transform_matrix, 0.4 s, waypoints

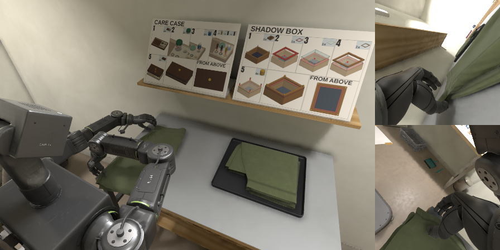R 312 235 28, 3 -24 -97, -18 95 -24, 34, tips 13 16 104, 18 63 105, 3 63 105, -11 63 102, -23 65 92. L 702 237 34, 47 -48 -74, -28 72 -64, 35, tips 13 -16 105, 18 -63 105, 3 -63 105, -11 -64 103, -23 -65 92. Base. Camera -33 -457 782, 68 42 -60, 50 -87 -3
right matrix: -0.984 -0.176 0.027 0.312 -0.177 0.955 -0.238 0.235 0.017 -0.239 -0.971 0.028; gripper: 0.034; thumb: 0.013 0.016 0.104; index: 0.018 0.063 0.105; middle: 0.003 0.063 0.105; ring: -0.011 0.063 0.102; little: -0.023 0.065 0.092
left matrix: -0.841 -0.276 0.465 0.702 -0.503 0.715 -0.485 0.237 -0.199 -0.642 -0.741 0.034; gripper: 0.035; thumb: 0.013 -0.016 0.105; index: 0.018 -0.063 0.105; middle: 0.003 -0.063 0.105; ring: -0.011 -0.064 0.103; little: -0.023 -0.065 0.092
base: 0.000 0.000 0.000

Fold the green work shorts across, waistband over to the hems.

right matrix: -0.984 -0.176 0.027 0.312 -0.178 0.955 -0.238 0.241 0.017 -0.239 -0.971 0.045; gripper: 0.040; thumb: 0.013 0.013 0.104; index: 0.018 0.066 0.105; middle: 0.003 0.066 0.105; ring: -0.011 0.067 0.102; little: -0.023 0.068 0.092
left matrix: -0.841 -0.276 0.465 0.700 -0.503 0.715 -0.485 0.250 -0.199 -0.642 -0.740 0.046; gripper: 0.040; thumb: 0.013 -0.012 0.105; index: 0.018 -0.066 0.105; middle: 0.003 -0.067 0.105; ring: -0.011 -0.066 0.103; little: -0.023 -0.069 0.092
